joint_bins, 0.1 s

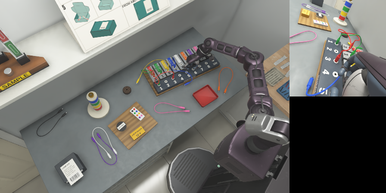R joints 79 65 -98 65 135 -61 -60, 495 -358 109, -18 18 -97, 69 72 0, 15, tips 14 20 90, 14 59 91, 5 36 63, -8 34 55, -18 33 50. Torso joints 790. Base. Camera 244 375 1261, 28 -32 -91, -77 -64 -2

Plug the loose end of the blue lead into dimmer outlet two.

124 125 129 122 131 125 120 47 128 128 128 128 128 128 128 128 128 128 128 128 128 128 128 128 128 128 128
